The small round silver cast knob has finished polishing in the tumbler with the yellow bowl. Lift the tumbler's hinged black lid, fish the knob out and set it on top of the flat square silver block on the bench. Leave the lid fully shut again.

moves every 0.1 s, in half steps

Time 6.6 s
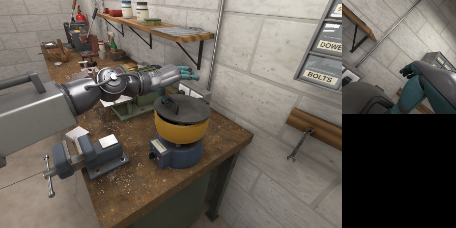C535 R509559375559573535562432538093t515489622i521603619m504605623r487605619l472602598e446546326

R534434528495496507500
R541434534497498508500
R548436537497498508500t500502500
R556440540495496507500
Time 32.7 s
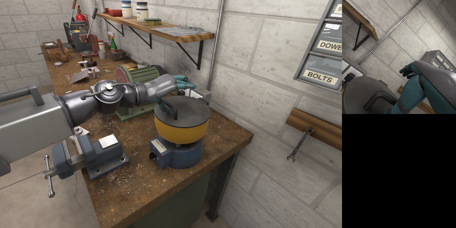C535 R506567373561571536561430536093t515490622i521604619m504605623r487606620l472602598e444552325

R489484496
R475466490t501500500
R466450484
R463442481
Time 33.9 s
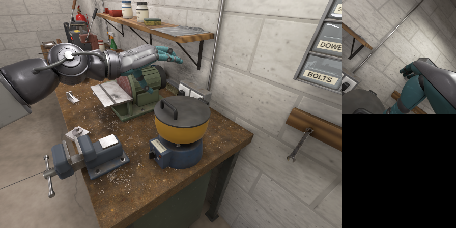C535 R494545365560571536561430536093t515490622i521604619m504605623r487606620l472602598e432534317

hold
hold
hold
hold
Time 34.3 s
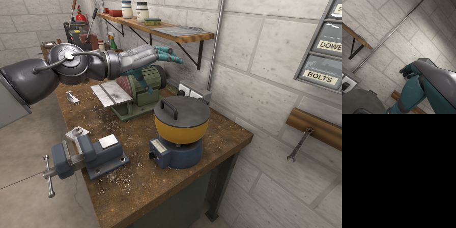C535 R494545365561571536561430536093t515490622i521604619m504605623r487606620l472602598e432534317

hold
hold
hold
hold
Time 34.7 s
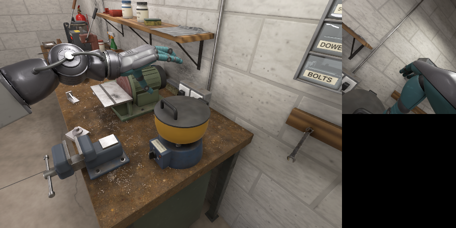C535 R494545365561571536561430536093t515490622i521604619m504605623r487606620l472602598e432534317

done
